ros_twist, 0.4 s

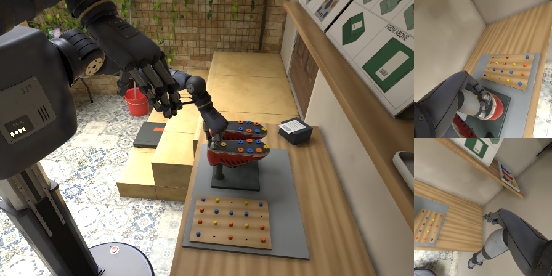R 438 55 613, 0 0 -100, 100 0 0, 96, tips 15 -12 123, 21 106 124, 4 106 125, -13 107 122, -28 104 102. L 392 434 217, 0 0 -100, -95 33 0, 3, tips 15 -34 124, 16 -60 126, 6 -44 63, -10 -41 57, -22 -41 52. Base. Camera 718 -268 843, -35 71 -61, 89 45 0

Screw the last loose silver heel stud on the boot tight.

right_twist: {linear: {x: 0.000, y: 0.000, z: 0.000}, angular: {x: 0.00, y: 0.00, z: 0.00}}
right_gripper: {position: 0.096}
right_thumb: {thumb_x: 0.000, thumb_y: 0.000, thumb_z: 0.000}
right_index: {index_x: 0.000, index_y: 0.000, index_z: 0.000}
right_middle: {middle_x: 0.000, middle_y: 0.000, middle_z: 0.000}
right_ring: {ring_x: 0.000, ring_y: 0.000, ring_z: 0.000}
right_little: {little_x: 0.000, little_y: 0.000, little_z: 0.000}
left_twist: {linear: {x: 0.000, y: 0.000, z: -0.001}, angular: {x: 0.00, y: 0.00, z: -1.91}}
left_gripper: {position: 0.000}
left_thumb: {thumb_x: 0.000, thumb_y: 0.000, thumb_z: 0.000}
left_index: {index_x: 0.000, index_y: 0.000, index_z: 0.000}
left_middle: {middle_x: 0.000, middle_y: -0.003, middle_z: -0.001}
left_ring: {ring_x: -0.002, ring_y: -0.007, ring_z: -0.004}
left_little: {little_x: 0.000, little_y: 0.000, little_z: 0.000}
cmd_vel: {linear: {x: 0.000, y: 0.000}, angular: {z: 0.000}}
